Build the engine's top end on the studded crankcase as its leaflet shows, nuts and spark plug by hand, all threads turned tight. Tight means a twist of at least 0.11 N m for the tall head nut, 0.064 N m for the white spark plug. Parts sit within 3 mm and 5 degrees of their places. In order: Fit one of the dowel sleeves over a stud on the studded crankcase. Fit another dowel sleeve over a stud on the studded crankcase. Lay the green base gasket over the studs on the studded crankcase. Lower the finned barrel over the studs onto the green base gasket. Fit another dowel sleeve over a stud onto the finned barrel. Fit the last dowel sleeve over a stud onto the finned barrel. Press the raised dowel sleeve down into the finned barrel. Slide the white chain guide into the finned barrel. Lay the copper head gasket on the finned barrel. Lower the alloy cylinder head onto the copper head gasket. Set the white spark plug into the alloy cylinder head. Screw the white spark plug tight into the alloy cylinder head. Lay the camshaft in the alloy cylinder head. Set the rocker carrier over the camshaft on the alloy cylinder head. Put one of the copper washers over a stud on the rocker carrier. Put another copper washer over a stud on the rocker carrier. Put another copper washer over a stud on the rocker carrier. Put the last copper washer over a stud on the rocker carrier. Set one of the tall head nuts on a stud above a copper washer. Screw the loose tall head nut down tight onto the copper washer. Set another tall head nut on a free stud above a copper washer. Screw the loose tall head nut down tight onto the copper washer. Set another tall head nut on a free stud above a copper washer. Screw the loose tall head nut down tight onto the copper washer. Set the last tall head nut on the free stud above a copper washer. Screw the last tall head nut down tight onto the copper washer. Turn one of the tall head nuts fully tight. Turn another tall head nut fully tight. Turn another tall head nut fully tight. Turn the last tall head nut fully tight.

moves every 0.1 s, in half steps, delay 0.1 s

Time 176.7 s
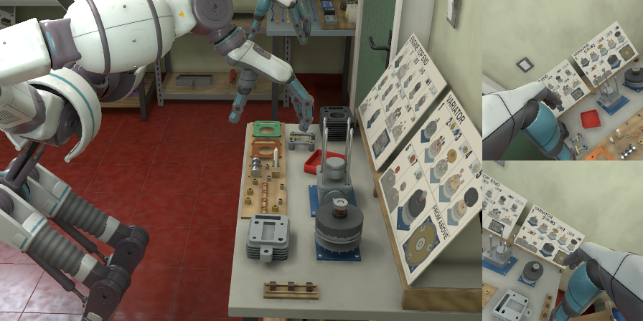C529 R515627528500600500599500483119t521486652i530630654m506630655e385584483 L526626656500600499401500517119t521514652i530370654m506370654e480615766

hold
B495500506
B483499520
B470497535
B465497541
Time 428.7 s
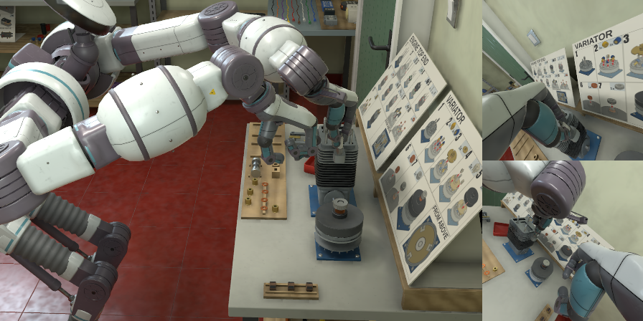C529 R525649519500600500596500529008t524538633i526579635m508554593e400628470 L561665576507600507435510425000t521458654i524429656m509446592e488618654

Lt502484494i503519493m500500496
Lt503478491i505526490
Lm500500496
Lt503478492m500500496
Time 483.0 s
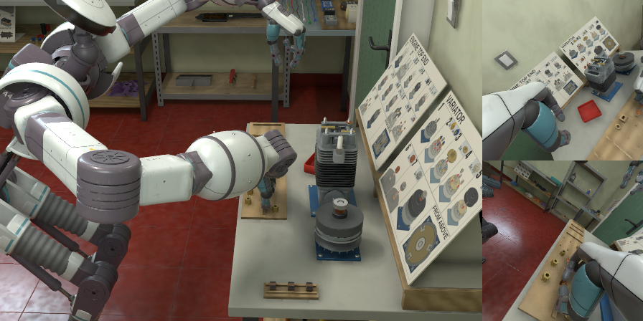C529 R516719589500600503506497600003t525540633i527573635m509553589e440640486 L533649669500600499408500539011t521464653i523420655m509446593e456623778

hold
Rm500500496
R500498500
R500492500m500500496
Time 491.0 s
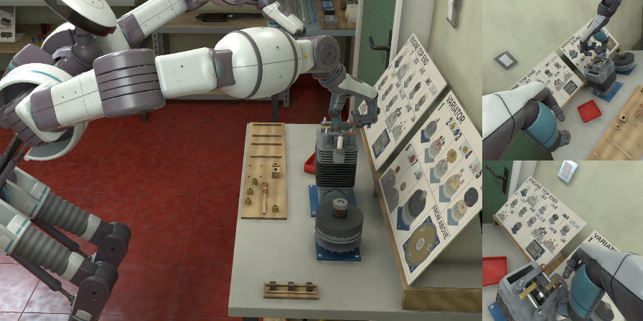C529 R570662583503600501595497530009t524538633i526579635m509554593e450599509 L533649669500600499408500539011t521464653i523420655m509446593e456623778

R500462500
hold
R500498500
hold
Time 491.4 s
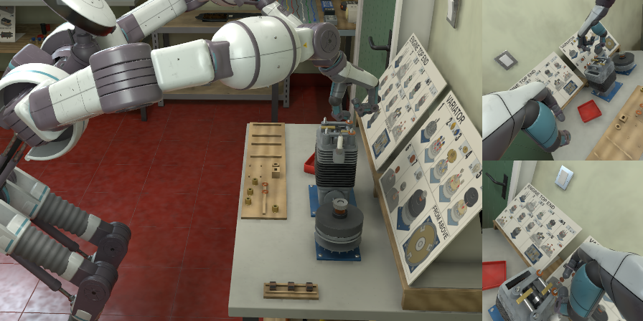C529 R570655583503600502595497530009t524538633i526579635m509554593e449597509 L533649669500600499408500539011t521464653i523420655m509446593e456623778

hold
hold
R490474502500496500500 L500500520
R477448507500488500500 L500500541
R452434514500478500500 L500498549500502500500
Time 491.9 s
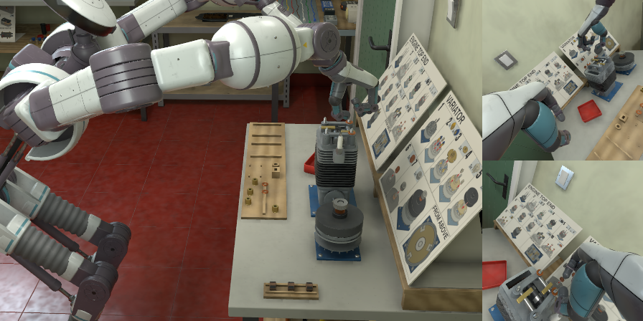C529 R568652583503600502595497532009t524538633i526579635m509554593e447596508 L534649672500600499408500539011t521464653i523420655m509446593e454625781

R429438521500470500500 L499498543
R411462524500464502500 L499498525
R401494526500462502500e467524456
R401524526500462502500e470536453
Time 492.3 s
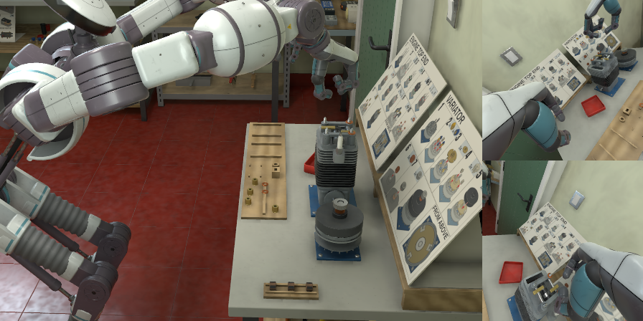C529 R552642589503600502585496553009t524538633i526579635m509554593e439597501 L533649679500600499408500539011t521464653i523420655m509446593e450626784

R407548525500462502500e475542456 L502502498
R417570523501460504500e484550462
R429584521501460504500e493558467
R442596516501460504500
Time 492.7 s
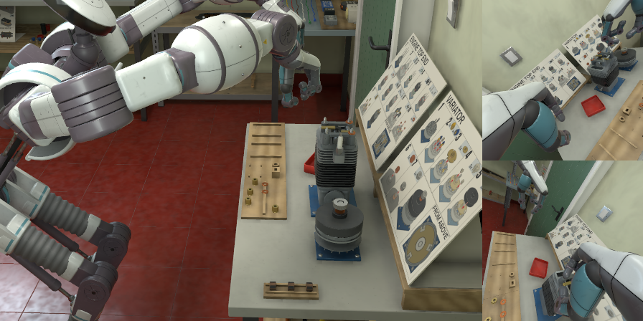C529 R535650593503600502569496573009t524538633i526579635m509554593e435604494 L533649679500600499408500539011t521464653i523420655m509446593e450626784

R454602513500460502500
R464608511500462502500
R471610508500462502500
R477612507500462502500
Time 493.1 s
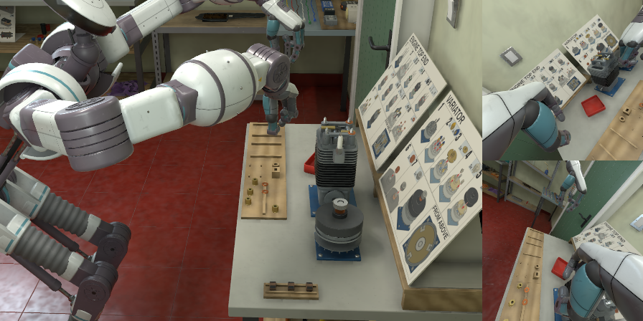C529 R524674596502600502542497591009t524538633i526579635m509554593e437619489 L533649679500600499408500539011t521464653i523420655m509446593e450626784

R483612506502462502500
R489610504500464502500e529566502
R492606502500468502500
R496588501500476502500
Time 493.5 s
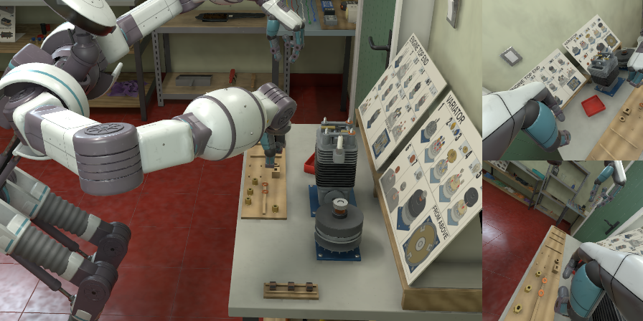C529 R520695597501600503518497598009t524538633i526579635m509554593e442629489 L534649679500600499408500539011t521464653i523420655m509446593e450626784

R498566500500486500500
R498534500500494500500
R498512500500498500500
R500500500
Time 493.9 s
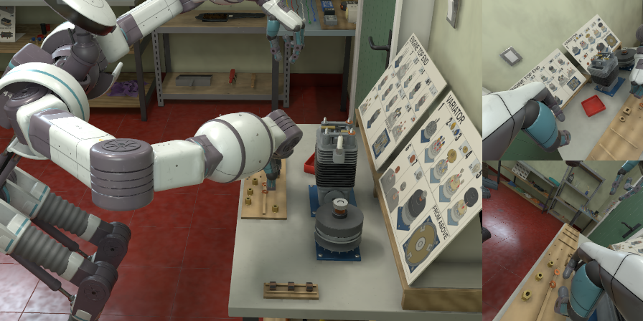C529 R520710598500600503506497600009t524538633i526579635m509554593e445637490 L534649679500600499408500539011t521464653i523420655m509446593e450626784

hold
hold
hold
R489520506
R480538512
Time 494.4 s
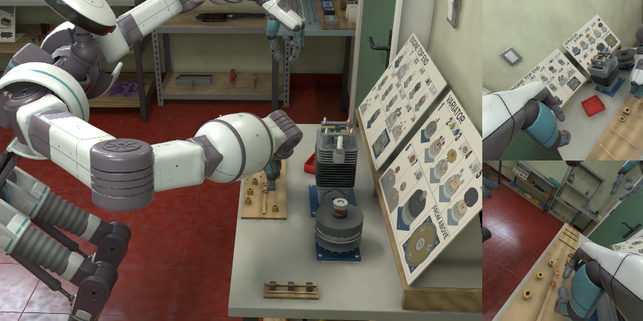C529 R520710598500600503506497600009t524538633i526579635m509554593e445637490 L534649679500600499408500539011t521464653i523420655m509446593e450626784

R484542511
R493534506
R498520502
hold
